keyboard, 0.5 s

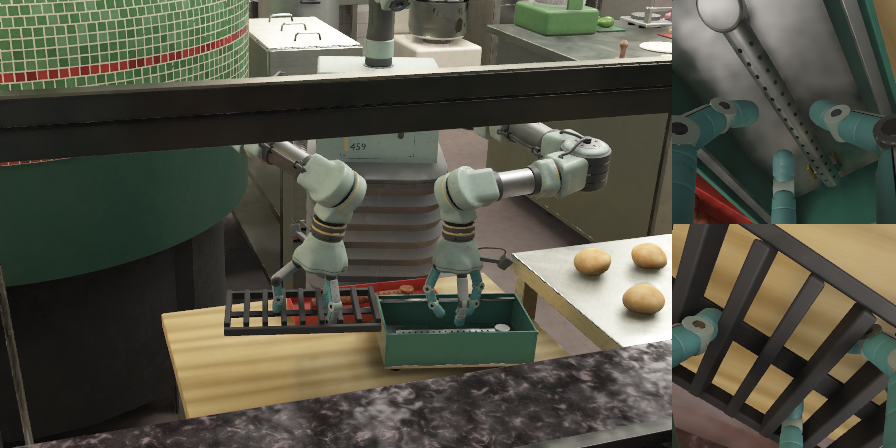R -34 738 1341, -20 98 -2, 98 20 8, 78, tips 0 -54 146, 32 29 145, -33 29 145. L 243 784 1429, 3 99 -11, 8 -11 -99, 43, tips 0 30 146, 25 -15 146, -25 -15 147. Base. Camera 862, 1 39 92, 100 -2 0

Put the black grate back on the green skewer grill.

R> x15 L> d39 r70 w14 z29 thumb 0 17 0 index 16 -8 0 middle -16 -8 0
